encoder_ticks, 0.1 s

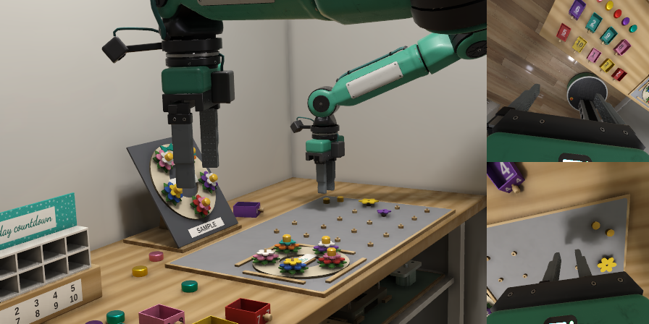R joints -5 52 -11 75 55 -67 19, 403 -613 70, 0 0 -100, -42 -91 0, 29. L joints 30 63 -44 116 64 -91 43, 467 362 311, 0 0 -100, 0 -100 0, 110. Torso joints 944. Base. Camera 236 1246 483, 19 -96 -18, -98 -19 -4
1991,2639,1924,2898,2675,1285,2259,29,2391,2764,1545,3370,2782,1015,2534,110,944,0,0,2048

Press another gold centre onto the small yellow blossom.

2042,2638,1922,2782,2702,1302,2161,29,2391,2764,1545,3370,2782,1015,2534,110,944,0,0,2048
